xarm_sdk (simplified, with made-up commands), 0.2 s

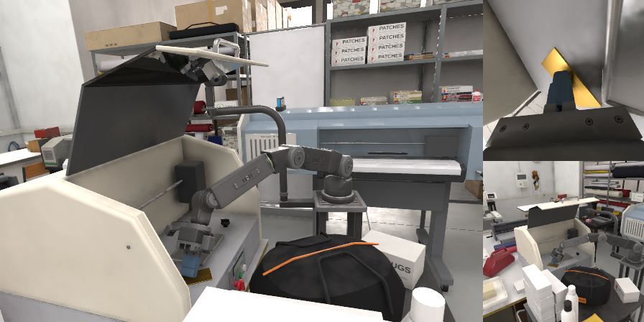R 557 -450 17, 57 -14 -81, -79 18 -59, 0. Camera 1161 -192 461, -95 -16 -25, -15 99 -6
arm.set_servo_cartesian([556.5, -449.7, 17.2, -144.1, -0.4, -102.9])
arm.set_gripper_position(0)

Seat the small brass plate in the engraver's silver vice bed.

arm.set_servo_cartesian([556.0, -449.0, 17.3, -144.6, -0.2, -102.8])
